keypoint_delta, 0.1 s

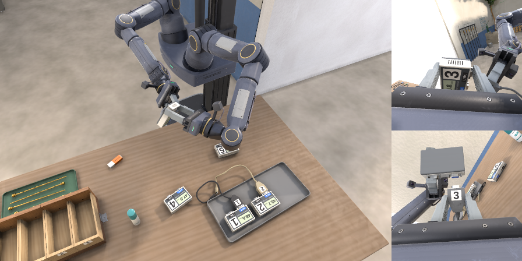R -83 691 635, 37 -2 -93, -51 83 -22, 32. L -80 615 571, -86 -9 50, 41 45 79, 61. Camera 1665, 0 79 61, 100 0 0

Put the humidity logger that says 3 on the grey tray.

R500500500484527493516474507 L500500500496495492504504508
